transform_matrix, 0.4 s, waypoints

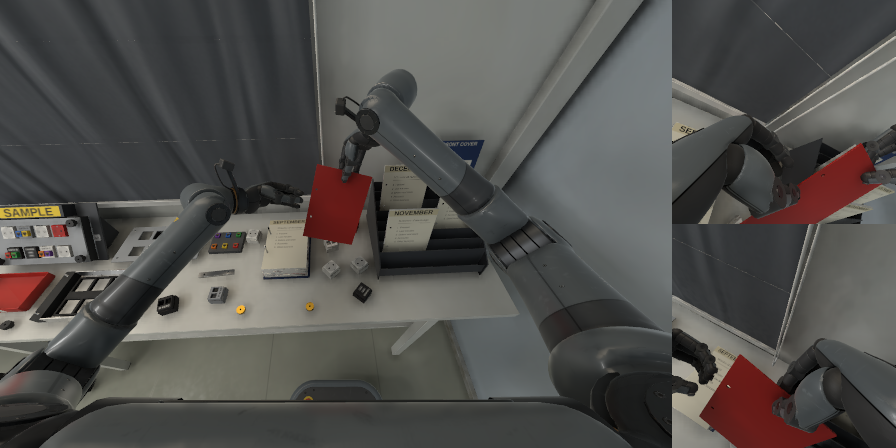R 595 -23 351, -35 27 -90, 94 11 -33, 0, tips 17 40 123, 24 53 124, 6 52 124, -13 51 120. L 565 103 302, -1 -97 -26, -89 -11 44, 19, tips 17 -29 124, 25 -64 125, 6 -65 125, -14 -65 121. Base. Head 0 50. Camera 127 0 721, 64 0 -77, 0 -100 0
right matrix: -0.010 0.936 -0.351 0.595 0.955 0.113 0.274 -0.023 0.296 -0.332 -0.896 0.351; gripper: 0.000; thumb: 0.017 0.040 0.123; index: 0.024 0.053 0.124; middle: 0.006 0.052 0.124; ring: -0.013 0.051 0.120
left matrix: 0.454 -0.891 -0.012 0.565 -0.235 -0.107 -0.966 0.103 0.859 0.441 -0.258 0.302; gripper: 0.019; thumb: 0.017 -0.029 0.124; index: 0.025 -0.064 0.125; middle: 0.006 -0.065 0.125; ring: -0.014 -0.065 0.121
base: 0.000 0.000 0.000
head: -0.002 0.880

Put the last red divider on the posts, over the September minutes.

right matrix: -0.011 0.936 -0.351 0.595 0.955 0.113 0.274 -0.023 0.296 -0.332 -0.896 0.352; thumb: 0.021 0.070 0.108; index: 0.023 0.035 0.115; middle: 0.006 0.044 0.121; ring: -0.013 0.048 0.119
left matrix: 0.433 -0.901 0.003 0.567 -0.231 -0.115 -0.966 0.088 0.871 0.418 -0.258 0.301; index: 0.025 -0.065 0.125
